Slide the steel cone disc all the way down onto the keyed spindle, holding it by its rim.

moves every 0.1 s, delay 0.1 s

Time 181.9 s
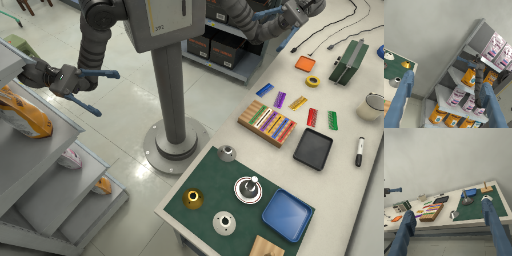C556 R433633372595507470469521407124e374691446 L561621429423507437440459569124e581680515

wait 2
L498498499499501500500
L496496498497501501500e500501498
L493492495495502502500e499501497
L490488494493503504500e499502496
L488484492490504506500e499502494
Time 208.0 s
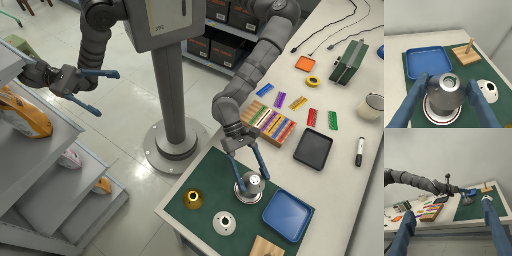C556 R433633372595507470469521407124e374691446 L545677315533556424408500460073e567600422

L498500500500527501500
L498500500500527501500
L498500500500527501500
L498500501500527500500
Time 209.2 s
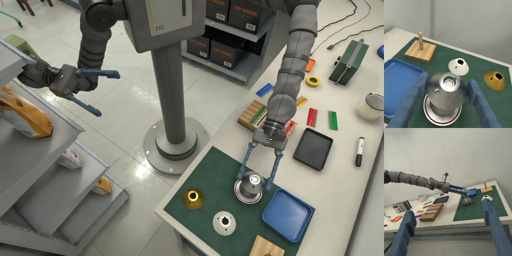C556 R433633372595507470469521407124e374691446 L544676315463555425410500544073e584597433

L497500502500526500500e492521491
L498500502500524500500e491526490
L500500502501520500500e491526491
L500501502501513500500
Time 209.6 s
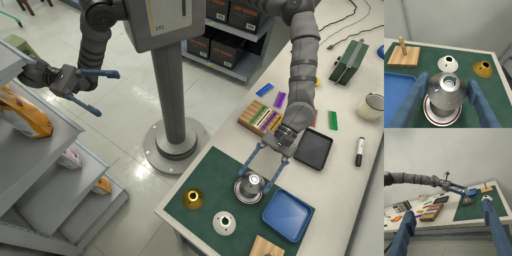C556 R433633372595507470469521407124e374691446 L543676315444555438426500567073e581602431

hold
L500501501500503501500
hold
hold
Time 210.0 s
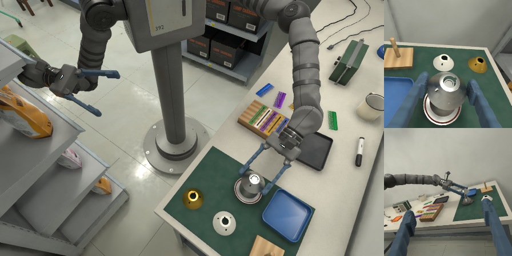C556 R433633372595507470469521407124e374691446 L543676316439556444432499573073e580607429

L500500500500500500500
hold
L501501500
L501503501501499500500
L501505501
L501507501e502508501
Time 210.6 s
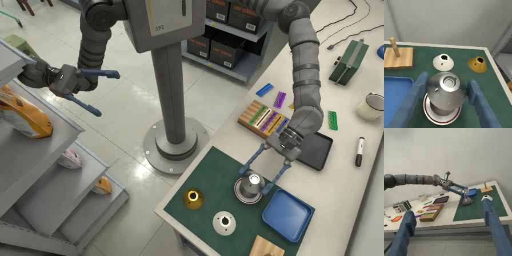C556 R433633372595507470469521407124e374691446 L543677316439556444432499573073e580607429

L500509500
L500510500
L500514500
L500518500
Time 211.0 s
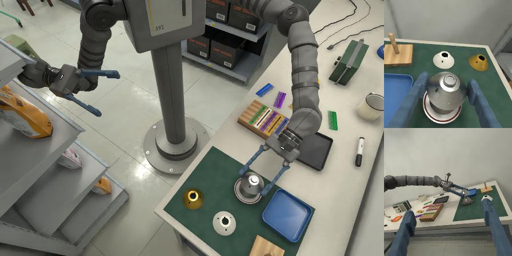C556 R433633372595507470469521407124e374691446 L543680316439556444431499573073e580610429

L500523500
L500525500
L500526500
L500525500
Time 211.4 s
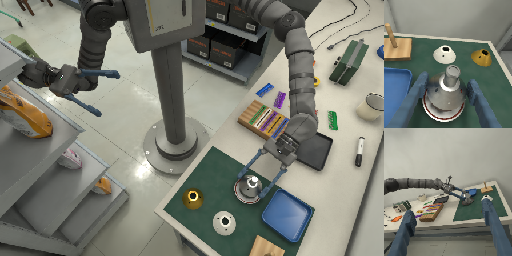C556 R433633372595507470469521407124e374691446 L543687316439556444432498573073e579615429

L500521500
L500516500
L500510500
hold
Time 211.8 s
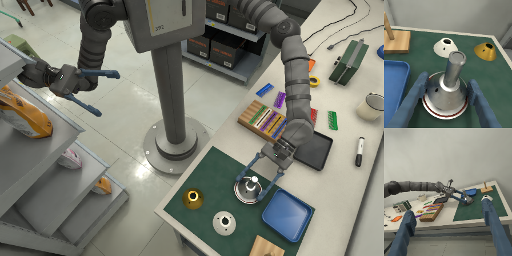C556 R433633372595507470469521407124e374691446 L543693316439556444431498573073e577621428

hold
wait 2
L500500500500500500522
hold
hold
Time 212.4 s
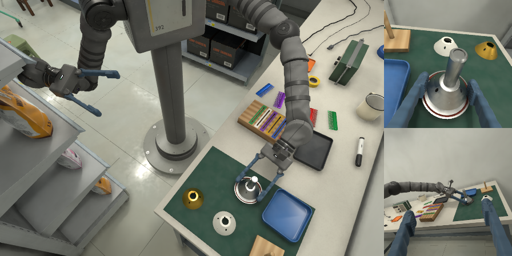C556 R433633372595507470469521407124e374691446 L543694316439556444431499573073e577621428

hold
hold
hold
L501498501
L504494504501500499500
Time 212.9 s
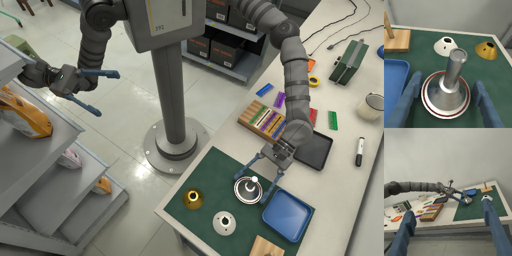C556 R433633372595507470469521407124e374691446 L543694316439556444431499573095e577621428

L509487508503500497500
L514480513504500495500
L519472517505501494500
L523466522507501493500e521458516
